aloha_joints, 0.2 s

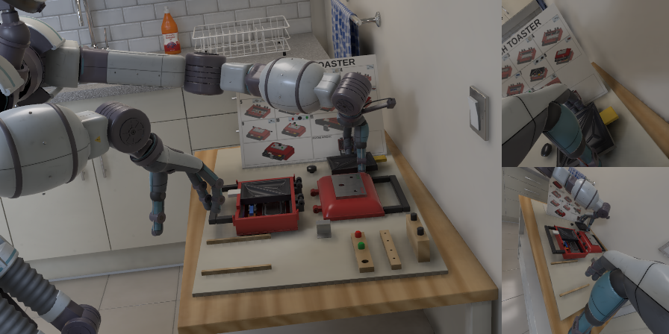R joints 94 93 -69 132 91 -50 -4, 519 -345 179, 0 0 -100, 74 68 0, 112, tips 21 -8 153, 30 124 155, 6 125 155. L joints 103 18 -80 53 45 -108 123, 924 225 41, 0 1 -100, 5 -100 -1, 102, tips 21 4 154, 30 -119 155, 6 -119 155. Torso joints 434. Base. Camera 740 -1639 754, -6 93 -35, 99 2 -11
[1.797, 0.315, -1.400, 0.927, 0.787, -1.882, 2.153, 0.86, 0.021, 0.004, 0.154, 0.030, -0.119, 0.155, 0.006, -0.119, 0.155, 1.636, 1.625, -1.205, 2.309, 1.596, -0.875, -0.069, 0.95, 0.021, -0.008, 0.153, 0.030, 0.124, 0.155, 0.006, 0.125, 0.155, 0.434, 0.000, 0.000, 0.000]

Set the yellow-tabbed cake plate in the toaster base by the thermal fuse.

[1.799, 0.316, -1.399, 0.929, 0.787, -1.886, 2.151, 0.74, 0.022, -0.036, 0.156, 0.030, -0.091, 0.156, 0.006, -0.105, 0.155, 1.636, 1.625, -1.205, 2.309, 1.596, -0.875, -0.069, 0.94, 0.021, -0.008, 0.153, 0.030, 0.124, 0.155, 0.006, 0.125, 0.155, 0.434, 0.000, 0.000, 0.000]
